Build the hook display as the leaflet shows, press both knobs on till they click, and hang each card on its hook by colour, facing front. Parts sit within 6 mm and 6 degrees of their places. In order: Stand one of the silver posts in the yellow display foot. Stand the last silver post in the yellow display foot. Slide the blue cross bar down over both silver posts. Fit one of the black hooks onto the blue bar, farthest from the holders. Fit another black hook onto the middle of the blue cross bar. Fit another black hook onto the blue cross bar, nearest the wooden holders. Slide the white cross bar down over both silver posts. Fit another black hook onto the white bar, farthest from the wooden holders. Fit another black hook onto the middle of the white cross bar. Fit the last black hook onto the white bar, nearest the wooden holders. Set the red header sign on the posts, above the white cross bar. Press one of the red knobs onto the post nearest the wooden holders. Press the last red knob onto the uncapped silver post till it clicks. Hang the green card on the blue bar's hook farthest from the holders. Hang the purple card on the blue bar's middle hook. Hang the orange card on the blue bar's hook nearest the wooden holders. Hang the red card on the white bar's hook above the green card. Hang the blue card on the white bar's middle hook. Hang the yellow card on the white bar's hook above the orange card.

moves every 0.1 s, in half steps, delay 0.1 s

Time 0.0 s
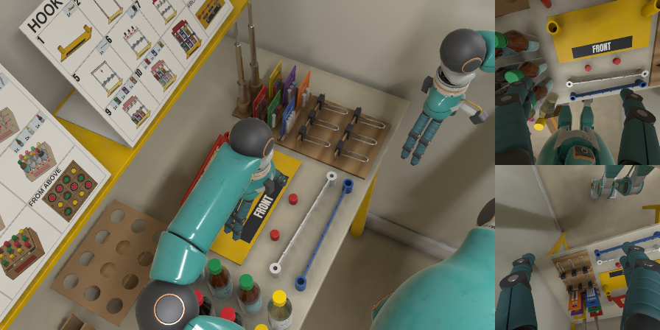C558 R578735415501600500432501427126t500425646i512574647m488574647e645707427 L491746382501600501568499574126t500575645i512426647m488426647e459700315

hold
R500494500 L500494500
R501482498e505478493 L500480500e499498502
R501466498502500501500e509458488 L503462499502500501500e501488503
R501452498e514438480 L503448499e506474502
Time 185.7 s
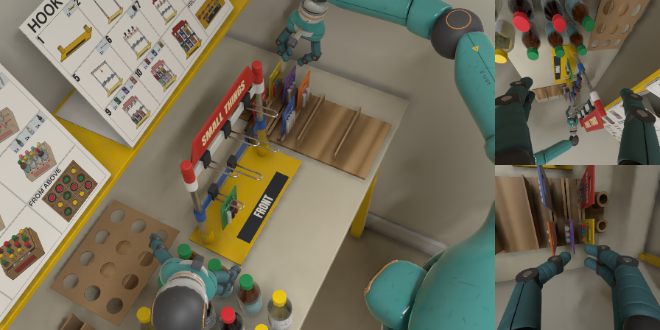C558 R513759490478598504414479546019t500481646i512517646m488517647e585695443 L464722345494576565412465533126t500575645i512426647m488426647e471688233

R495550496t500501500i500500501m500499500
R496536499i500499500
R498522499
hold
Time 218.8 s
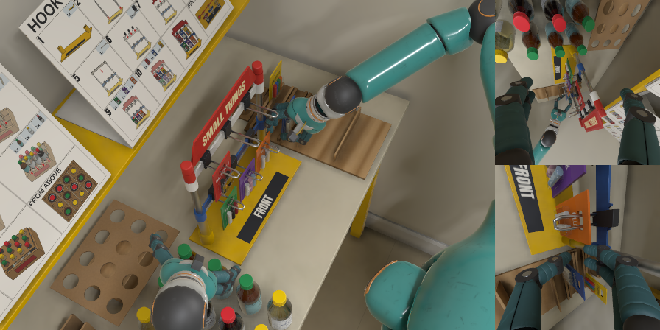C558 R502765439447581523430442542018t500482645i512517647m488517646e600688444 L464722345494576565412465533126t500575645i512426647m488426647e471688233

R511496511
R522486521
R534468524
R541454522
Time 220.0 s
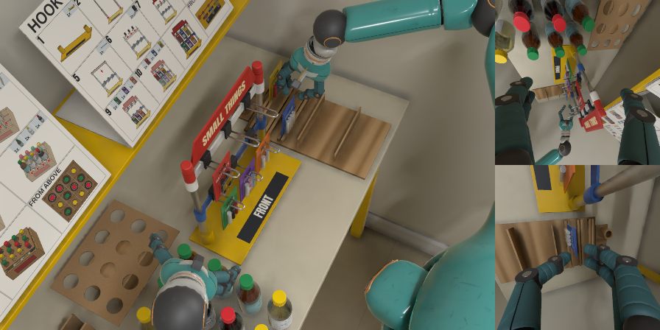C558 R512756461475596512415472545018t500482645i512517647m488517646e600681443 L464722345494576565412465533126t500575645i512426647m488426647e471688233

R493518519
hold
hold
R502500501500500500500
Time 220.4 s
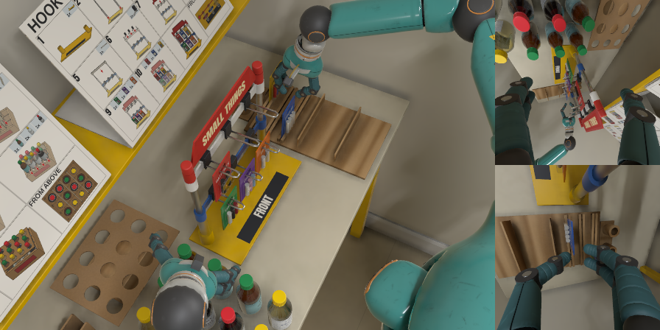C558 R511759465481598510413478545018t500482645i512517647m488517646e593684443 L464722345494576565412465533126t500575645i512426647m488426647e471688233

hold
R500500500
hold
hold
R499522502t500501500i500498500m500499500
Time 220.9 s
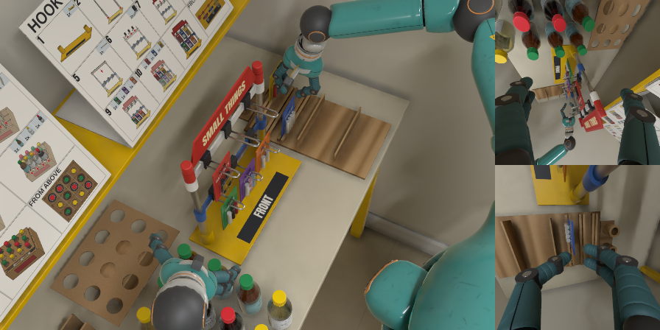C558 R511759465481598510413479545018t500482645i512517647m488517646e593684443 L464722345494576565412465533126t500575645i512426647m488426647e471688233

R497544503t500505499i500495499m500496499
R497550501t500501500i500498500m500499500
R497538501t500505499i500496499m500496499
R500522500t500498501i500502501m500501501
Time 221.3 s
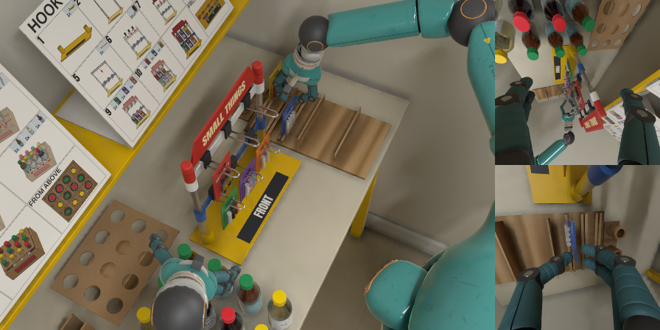C558 R510767465481598510413479545013t500484645i512514646m488515646e591687443 L464722345494576565412465533126t500575645i512426647m488426647e471688233

Rt500498501
hold
Ri500501500
Rt500504500i500495500m500495500
Rt500505500i500494500
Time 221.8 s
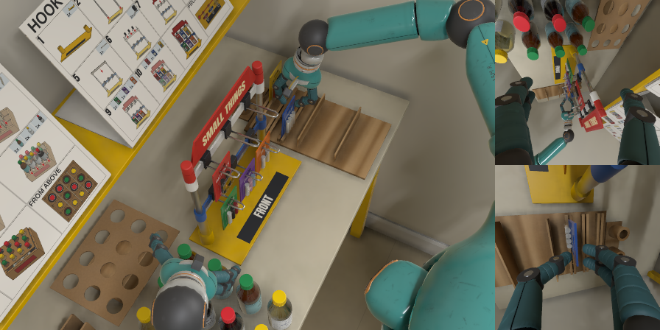C558 R510769465481598510413478545015t500483646i512516647m488516647e591688443 L464722345494576565412465533126t500575645i512426647m488426647e471688233

Rt500505500i500494500m500494500
Rt500505500i500494500m500494500
Rt500505500i500494500m500494500
Rt500505500m500494500
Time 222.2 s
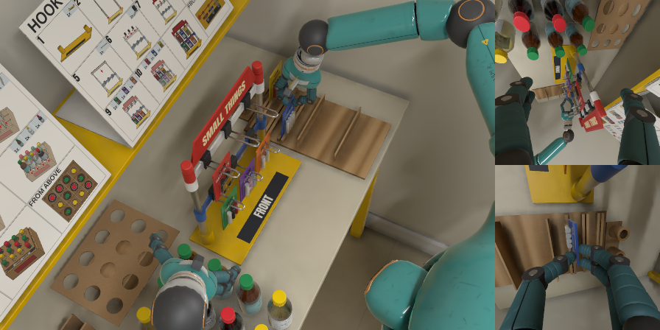C558 R510769465481598510413479545002t500490646i512509647m488509647e591688443 L464722345494576565412465533126t500575645i512426647m488426647e471688233

Rt500503498i500496498m500497498
Rt500509495i500492496m500493496
Rt500515492i500488494m500489494
Rt500516492i500488494
R500498500i500488494m500489495
R500492500
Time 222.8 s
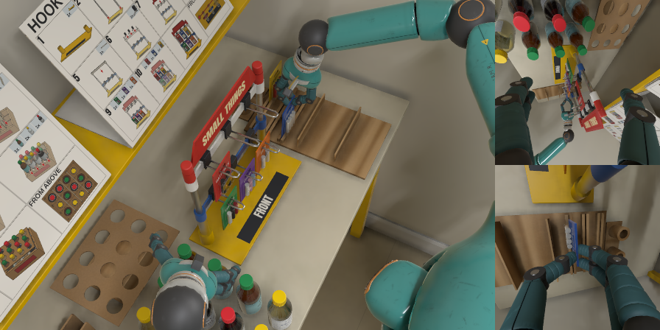C558 R511769465481598510413479545000t500492645i512506647m488507646e591688443 L464722345494576565412465533126t500575645i512426647m488426647e471688233

R500482500
R501470498
R503458499
R503454499
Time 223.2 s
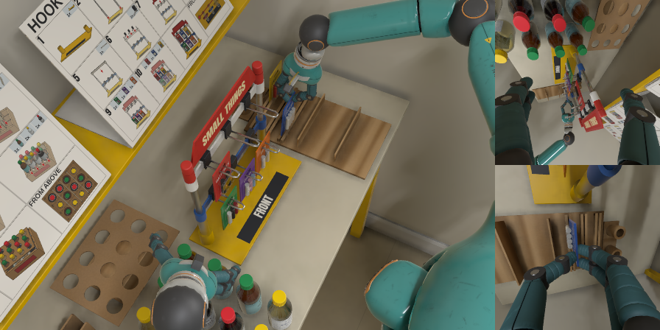C558 R511764465481598510413478545000t500492645i512506647m488507646e592687443 L464722345494576565412465533126t500575645i512426647m488426647e471688233

R503452497
R504444491e508472497
R503434480
R509428459501500498500
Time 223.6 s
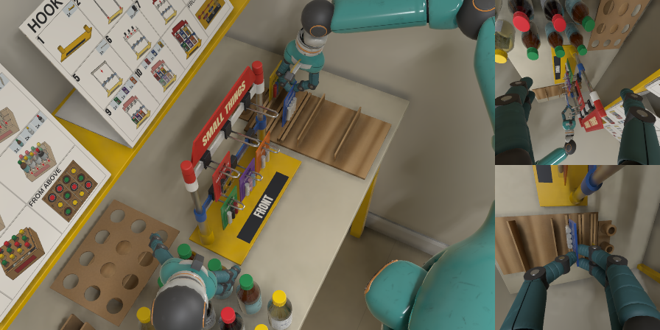C558 R511753464481598510413478545000t500492645i512506647m488507646e594683443 L464722345494576565412465533126t500575645i512426647m488426647e471688233

R515426439
R517432427
R518438419
R514446413
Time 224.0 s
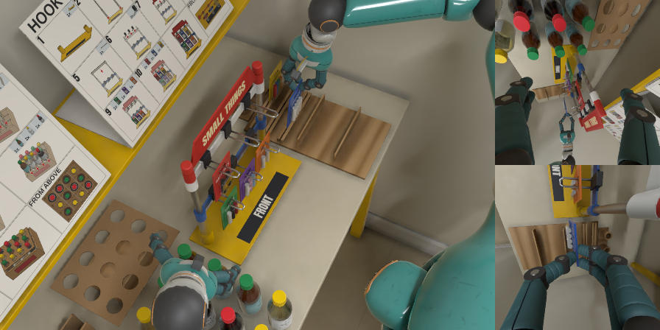C558 R514737450481598511413478545000t500492645i512506647m488507646e599676441 L464722345494576565412465533126t500575645i512426647m488426647e471688233

R506454410
R495462406e482476491
R481470405500502500500e462472488
R465478405
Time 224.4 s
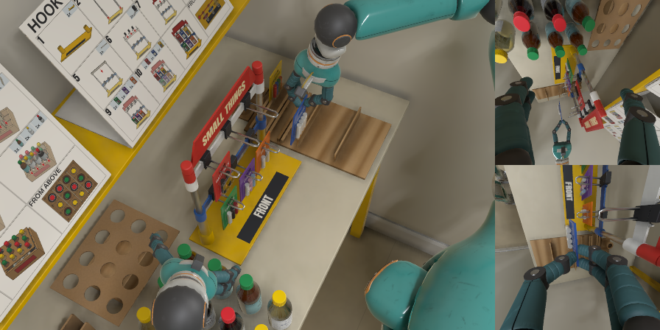C558 R515728431481598511414478545000t500492645i512506647m488507646e600671440 L464722345494576565412465533126t500575645i512426647m488426647e471688233

R453488411
R446492422
R446496434498500499500
R454498459
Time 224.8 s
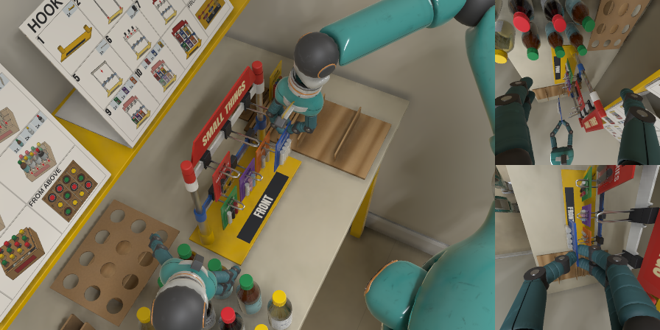C558 R505725413481598511414478546000t500492645i512506647m488507646e586668437 L464722345494576565412465533126t500575645i512426647m488426647e471688233

R464500482
R481500495
hold
hold
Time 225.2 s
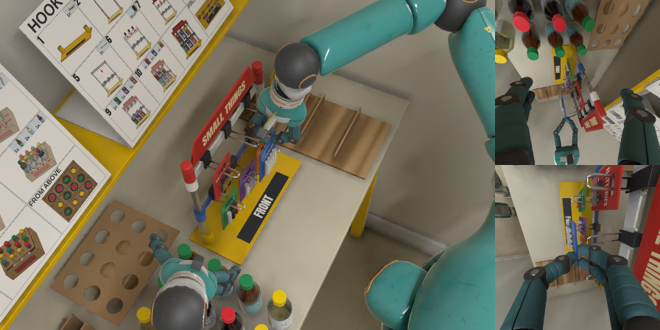C558 R498725409482598511414479546000t500492645i512506647m488507646e577667434 L464722345494576565412465533126t500575645i512426647m488426647e471688233

hold
hold
R492500505500502500500
R483500511
R479502511502502501500
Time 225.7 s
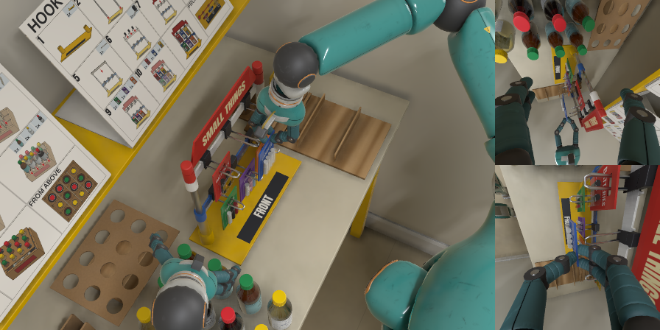C558 R497725409482598511414478547000t500492645i512506647m488507646e576668434 L464722345494576565412465533126t500575645i512426647m488426647e471688233

R479502509
R481502510501500503500
R483500511502500505500
R483502511505500510500e503496499
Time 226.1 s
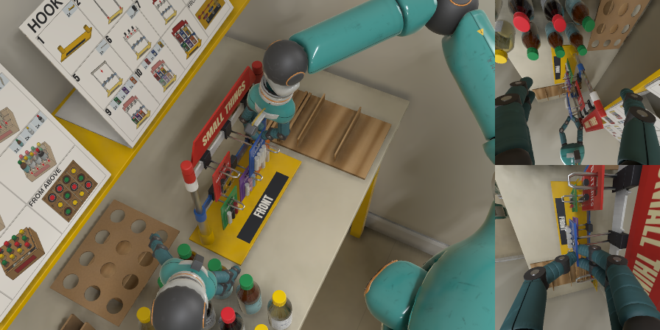C558 R493726411481597512415477547000t500492645i512506647m488507646e574668433 L464722345494576565412465533126t500575645i512426647m488426647e471688233

R481504510507498515500
R481504510510496519500
R480506512513496522500
R483506511511498521500
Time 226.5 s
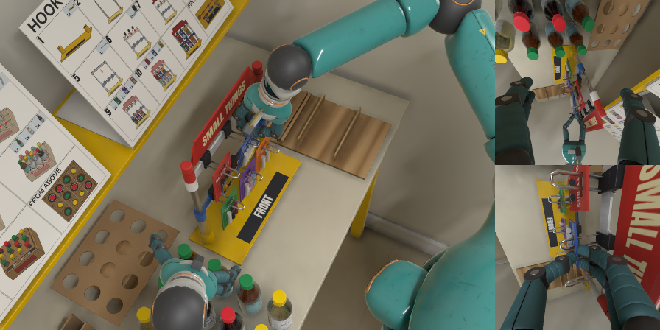C558 R489726414469593517417465544000t500492645i512506647m488507646e575668433 L464722345494576565412465533126t500575645i512426647m488426647e471688233

R486506508508498518500
R492504503505498510500
hold
hold
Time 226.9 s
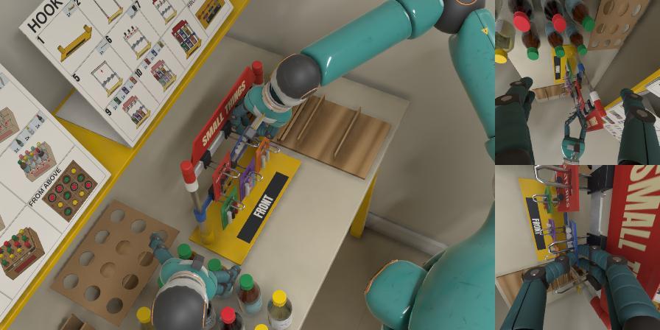C558 R486727415459589522421454540000t500492645i512506647m488507646e577670435 L464722345494576565412465533126t500575645i512426647m488426647e471688233

Rt500511495i500491496m500491496
Rt500504499i500497499m500497499
Rt500499500i500501500m500501500
Rt500498500i500502500m500502500
Rt500497500i500503500m500503500
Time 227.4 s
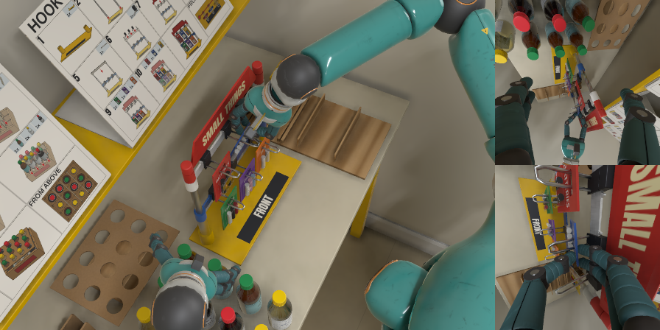C558 R486727415459589522421454540001t500490646i512508647m488508647e577670435 L464722345494576565412465533126t500575645i512426647m488426647e471688233

Rt500496500i500504500m500504500
Rt500492500i500509500m500508500
Rt500494500
Rm500505500
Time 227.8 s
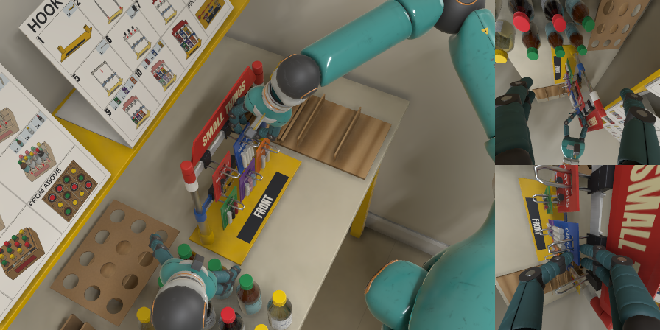C558 R486727415459589522421454540013t500484646i512514647m488514647e577670435 L464722345494576565412465533126t500575645i512426647m488426647e471688233

hold
hold
Rm500501500
hold
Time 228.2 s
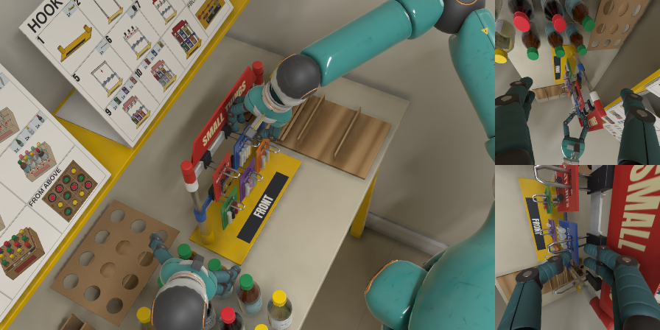C558 R486727415459589522421454540018t500482646i512517647m488517647e577670435 L464722345494576565412465533126t500575645i512426647m488426647e471688233

hold
R505480498
R510462495
R521456491
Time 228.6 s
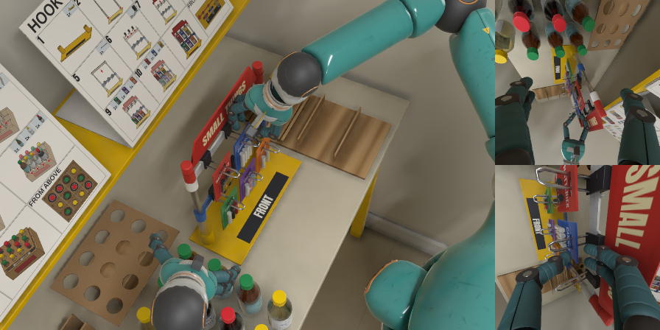C558 R487724415459589522421454541019t500482646i512518647m488518647e577669435 L464722345494576565412465533126t500575645i512426647m488426647e471688233

R532462489
R547466505499500497500
R556472526498500495500
R563482554497500492500e570494512
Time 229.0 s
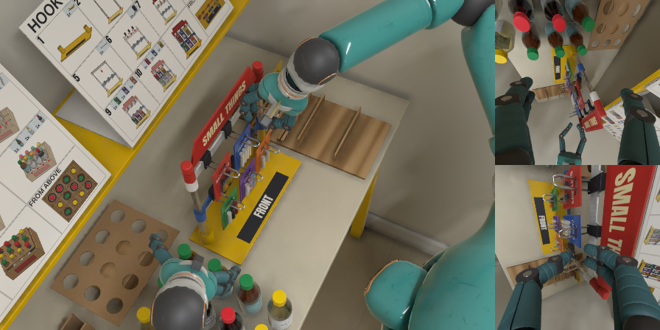C558 R493717414459589521421454540019t500482646i512518647m488518647e583666435 L464722345494576565412465533126t500575645i512426647m488426647e471688233

R563494571495500492500
R553510585495500492500
R540526590497500492500
R526538594497500492500
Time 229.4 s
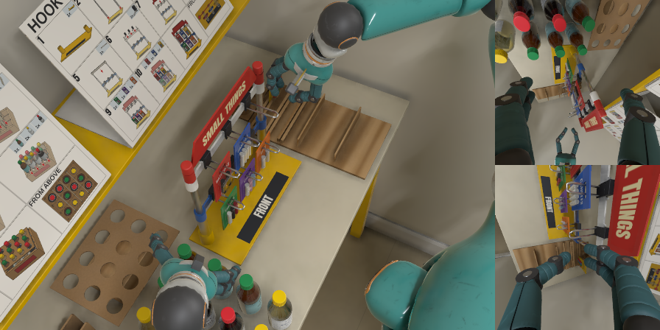C558 R507717431465592518418461542019t500482646i512518647m488518647e598667438 L464722345494576565412465533126t500575645i512426647m488426647e471688233

R516546594496500494500
R508550591498500495500
R501552588498500493500
R496556588498502493500
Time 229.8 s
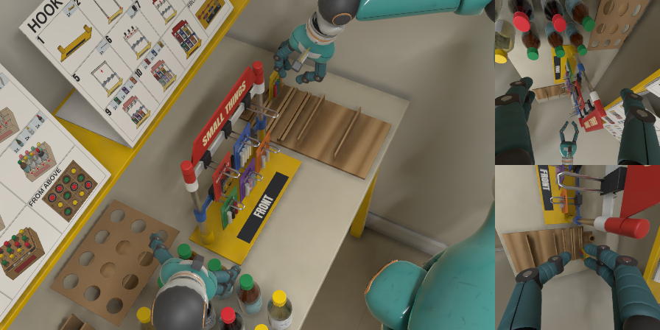C558 R510727450469594515416466543019t500482646i512518647m488518647e603672440 L464722345494576565412465533126t500575645i512426647m488426647e471688233

R491558586498502495500e470520506
R489558586498500495500e462520505
R486558587498500495500
R485560584498500493500
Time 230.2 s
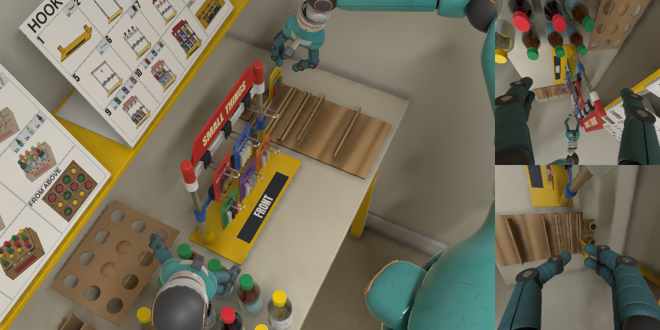C558 R509739469474596513415471544019t500482646i512518647m488518647e597677442 L464722345494576565412465533126t500575645i512426647m488426647e471688233

R481560583498500493500
R481560576498500495500
R481556572500502496500
R484548558500502496500
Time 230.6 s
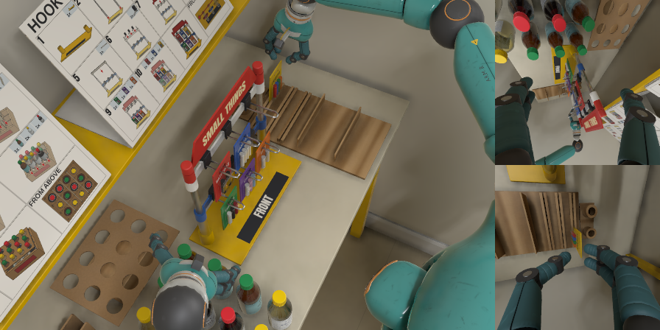C558 R505752486479597510414477545019t500482646i512518647m488518647e583686441 L464722345494576565412465533126t500575645i512426647m488426647e471688233

R489540541
R494522521
hold
hold
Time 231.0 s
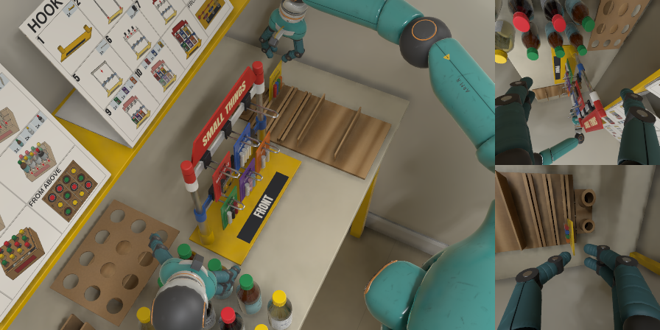C558 R503759494481598510413478545019t500482646i512518647m488518647e570695438 L464722345494576565412465533126t500575645i512426647m488426647e471688233

hold
hold
hold
hold
R499524502t500501500i500498500m500498500
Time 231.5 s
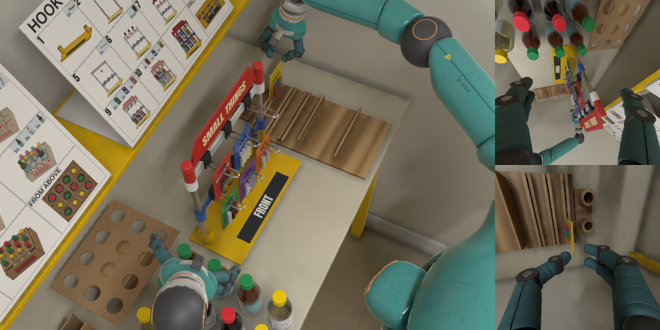C558 R503759493481598511414478545019t500482646i512518647m488518647e571695438 L464722345494576565412465533126t500575645i512426647m488426647e471688233

R499546502501500498500
R499550502m500499500
R499534504
R499520502
